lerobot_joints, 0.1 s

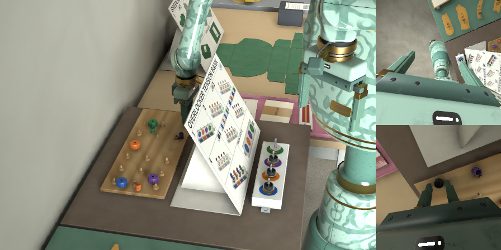R joints 2 81 -71 82 93 -23 -113, 131 -571 35, -1 1 -100, 87 49 0, 32. L joints 115 35 -103 111 -103 102 -139, 389 134 467, 0 0 -100, 0 -100 0, 110. Torso joints 548. Base. Camera 1264 729 1080, -56 -64 -53, -75 66 -1
{"right_j1.pos": 2.0, "right_j2.pos": 81.4, "right_j3.pos": -71.2, "right_j4.pos": 82.4, "right_j5.pos": 92.8, "right_j6.pos": -23.4, "right_j7.pos": -112.6, "right_grip.pos": 29, "left_j1.pos": 115.2, "left_j2.pos": 35.4, "left_j3.pos": -103.2, "left_j4.pos": 111.0, "left_j5.pos": -102.8, "left_j6.pos": 101.7, "left_j7.pos": -139.1, "left_grip.pos": 100, "t1.pos": 548.0, "forward.pos": 0.0, "left.pos": 0.0, "turn_left.pos": 0.0}

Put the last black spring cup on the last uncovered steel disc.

{"right_j1.pos": 4.5, "right_j2.pos": 79.5, "right_j3.pos": -74.1, "right_j4.pos": 80.0, "right_j5.pos": 93.7, "right_j6.pos": -22.8, "right_j7.pos": -114.0, "right_grip.pos": 29, "left_j1.pos": 115.2, "left_j2.pos": 35.5, "left_j3.pos": -103.2, "left_j4.pos": 111.1, "left_j5.pos": -102.8, "left_j6.pos": 101.8, "left_j7.pos": -139.1, "left_grip.pos": 100, "t1.pos": 547.8, "forward.pos": 0.1, "left.pos": -0.2, "turn_left.pos": 0.0}
